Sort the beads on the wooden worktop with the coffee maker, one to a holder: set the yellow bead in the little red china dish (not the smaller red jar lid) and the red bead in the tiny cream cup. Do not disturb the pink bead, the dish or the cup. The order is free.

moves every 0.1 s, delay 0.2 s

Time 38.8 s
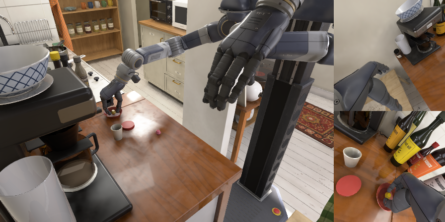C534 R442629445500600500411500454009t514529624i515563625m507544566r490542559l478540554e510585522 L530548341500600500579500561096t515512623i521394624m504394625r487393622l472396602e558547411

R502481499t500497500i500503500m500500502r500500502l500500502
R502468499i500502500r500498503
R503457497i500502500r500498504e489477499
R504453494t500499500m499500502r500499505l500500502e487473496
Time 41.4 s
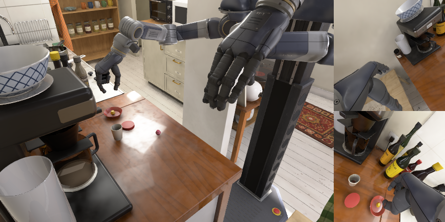C534 R445599437500600500411500454016t515525624i515569625m506543574r490540566l479539559e502569518 L530548341500600500579500561096t515512623i521394624m504394625r487393622l472396602e558547411

done
